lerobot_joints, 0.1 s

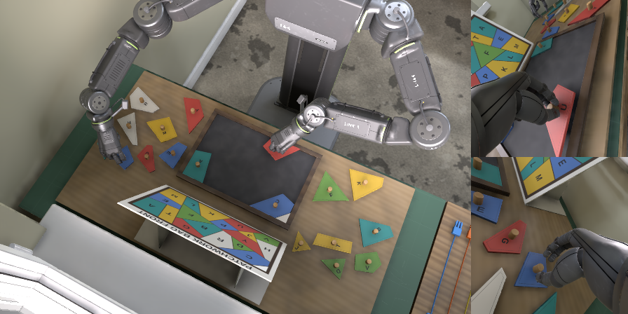R joints 73 46 -86 43 121 -52 -62, 640 -382 54, 0 0 -100, 73 68 0, 27, tips 13 19 105, 20 59 106, 6 59 105, -8 34 55, -18 33 50. L joints 79 46 -111 131 30 -54 65, 389 59 53, 0 0 -100, -75 66 0, 6, tips 13 -30 105, 20 -46 105, 5 -51 107, -8 -31 53, -18 -33 48. Torso joints 677. Base. Camera 933 196 1280, -33 -18 -92, -45 89 -1
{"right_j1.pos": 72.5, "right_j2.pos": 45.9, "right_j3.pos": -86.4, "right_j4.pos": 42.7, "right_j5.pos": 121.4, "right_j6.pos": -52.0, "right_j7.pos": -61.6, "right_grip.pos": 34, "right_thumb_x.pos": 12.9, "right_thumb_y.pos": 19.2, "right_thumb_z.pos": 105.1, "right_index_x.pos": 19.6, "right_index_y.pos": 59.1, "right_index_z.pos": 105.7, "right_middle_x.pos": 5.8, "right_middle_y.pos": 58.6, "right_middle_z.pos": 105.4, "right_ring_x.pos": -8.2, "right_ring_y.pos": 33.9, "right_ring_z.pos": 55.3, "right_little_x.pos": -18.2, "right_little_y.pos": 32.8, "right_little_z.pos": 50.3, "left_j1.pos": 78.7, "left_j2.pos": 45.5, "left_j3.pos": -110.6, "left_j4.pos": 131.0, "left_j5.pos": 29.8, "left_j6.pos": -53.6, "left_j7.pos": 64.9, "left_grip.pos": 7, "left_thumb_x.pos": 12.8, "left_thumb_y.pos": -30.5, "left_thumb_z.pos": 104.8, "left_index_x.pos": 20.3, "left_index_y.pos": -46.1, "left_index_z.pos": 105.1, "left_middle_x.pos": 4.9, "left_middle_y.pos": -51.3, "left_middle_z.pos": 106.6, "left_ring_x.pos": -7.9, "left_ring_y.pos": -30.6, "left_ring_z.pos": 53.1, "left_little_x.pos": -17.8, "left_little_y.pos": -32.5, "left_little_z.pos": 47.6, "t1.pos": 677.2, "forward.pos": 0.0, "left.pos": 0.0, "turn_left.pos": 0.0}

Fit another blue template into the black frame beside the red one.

{"right_j1.pos": 71.9, "right_j2.pos": 45.5, "right_j3.pos": -86.2, "right_j4.pos": 42.1, "right_j5.pos": 121.7, "right_j6.pos": -51.7, "right_j7.pos": -62.2, "right_grip.pos": 24, "right_thumb_x.pos": 12.9, "right_thumb_y.pos": 26.2, "right_thumb_z.pos": 105.1, "right_index_x.pos": 19.5, "right_index_y.pos": 53.1, "right_index_z.pos": 105.7, "right_middle_x.pos": 5.8, "right_middle_y.pos": 53.6, "right_middle_z.pos": 105.4, "right_ring_x.pos": -8.2, "right_ring_y.pos": 33.3, "right_ring_z.pos": 55.4, "right_little_x.pos": -18.1, "right_little_y.pos": 32.8, "right_little_z.pos": 50.4, "left_j1.pos": 77.5, "left_j2.pos": 45.6, "left_j3.pos": -110.8, "left_j4.pos": 131.9, "left_j5.pos": 25.5, "left_j6.pos": -55.1, "left_j7.pos": 65.6, "left_grip.pos": 0, "left_thumb_x.pos": 13.7, "left_thumb_y.pos": -37.3, "left_thumb_z.pos": 102.6, "left_index_x.pos": 19.7, "left_index_y.pos": -43.8, "left_index_z.pos": 104.2, "left_middle_x.pos": 4.8, "left_middle_y.pos": -46.4, "left_middle_z.pos": 104.5, "left_ring_x.pos": -7.9, "left_ring_y.pos": -30.5, "left_ring_z.pos": 53.1, "left_little_x.pos": -17.7, "left_little_y.pos": -33.0, "left_little_z.pos": 48.0, "t1.pos": 677.2, "forward.pos": 0.1, "left.pos": -0.1, "turn_left.pos": 0.0}
